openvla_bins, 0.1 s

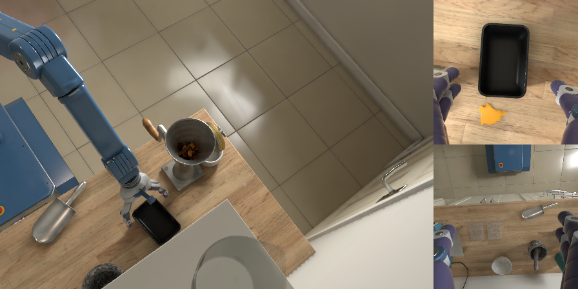R -631 38 835, -17 33 93, 79 -51 33, 126, tips 0 -75 146, 12 74 147, -12 74 147. L -208 185 1274, 16 60 78, -69 63 -35, 118, tips 0 68 145, 12 -67 147, -12 -67 147. Camera 1370, 15 -37 -92

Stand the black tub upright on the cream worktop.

128 128 128 128 128 128 255 128 128 128 128 128 128 128 128 128 124 122 119 128 128 128 249 128 129 128 128 127 128 128 127 128
